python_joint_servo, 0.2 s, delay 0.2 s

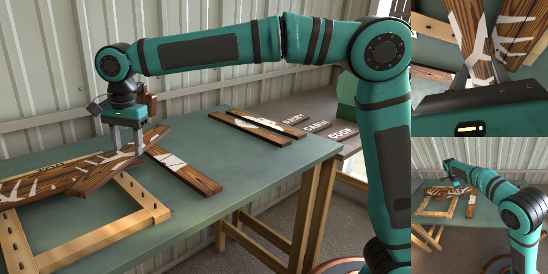R joints -42 14 86 0 81 102, 612 488 935, 0 0 -100, 86 50 0, 54. Camera -56 783 1277, 70 -59 -40, -64 -77 1
arm.servo_j([-0.727, 0.239, 1.495, -0.005, 1.405, 1.772])
arm.gripper.move(0.054)

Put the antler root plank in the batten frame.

arm.servo_j([-0.847, 0.375, 1.304, 0.006, 1.459, 2.235])
arm.gripper.move(0.043)
